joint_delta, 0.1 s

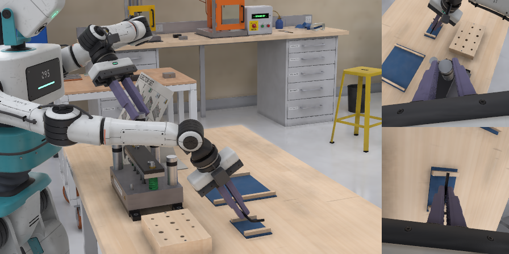R joints 80 16 -80 31 -86 57 66, 752 -173 45, 42 32 -85, 72 46 52, 5. L joints 111 14 -86 113 71 -79 -103, 459 -79 268, 60 -30 -74, -44 -90 0, 29. Torso joints 376. Base. Camera 954 -1492 636, -23 94 -27, 97 23 -3

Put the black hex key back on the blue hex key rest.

R489495503487503489489495 L473449465499448513548471 B500500500
